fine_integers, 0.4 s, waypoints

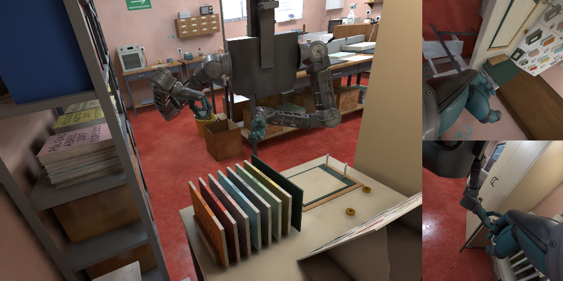R 300 -320 232, 3 21 -98, 15 96 22, 14, tips 15 32 124, 24 61 125, 6 61 125, -10 40 66. L 387 -115 183, 72 -32 61, -59 16 79, 39, tips 15 -20 124, 21 -74 126, 4 -74 125, -12 -75 122. Base. Camera 1214 -284 569, -89 -2 -45, 4 99 -12
30043,-31964,23152,2387,30966,3401,1416,1470,3217,12423,2400,6140,12523,596,6127,12549,-1020,4011,6645,38692,-11542,18250,8408,4892,11515,3926,1474,-1983,12419,2096,-7410,12560,408,-7408,12484,-1244,-7500,12173,0,0,0

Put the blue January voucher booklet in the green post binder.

30085,-31928,23173,2412,30898,3387,1437,1469,3202,12426,2405,6156,12528,596,6143,12556,-1019,4011,6654,38740,-11546,18261,8396,4903,11531,3949,1465,-1962,12422,2094,-7422,12563,409,-7419,12489,-1245,-7491,12172,1142,-3157,2205
